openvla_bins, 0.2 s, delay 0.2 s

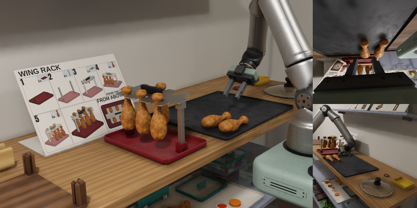R 295 -37 1531, -50 81 -31, 73 21 -65, 43. Camera 514, -3 -96 -29

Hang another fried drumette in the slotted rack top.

127 133 128 127 128 129 99
